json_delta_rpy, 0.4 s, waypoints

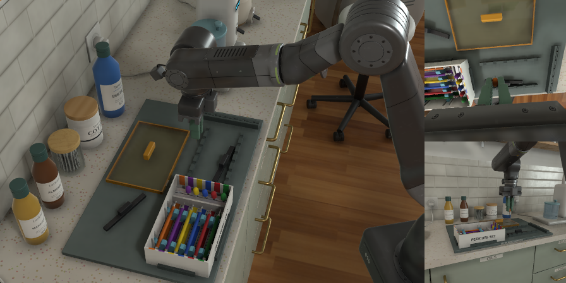R 520 -338 134, -1 0 -100, -45 -90 1, 10. Base. Camera 664 570 1007, -14 -70 -70, -98 19 0

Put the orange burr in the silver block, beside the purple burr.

{"arm": {"position": {"x": 53.4, "y": 81.6, "z": -17.0}, "rotation": {"roll": 0.2, "pitch": -0.2, "yaw": 0.0}, "grip": 0.00}}
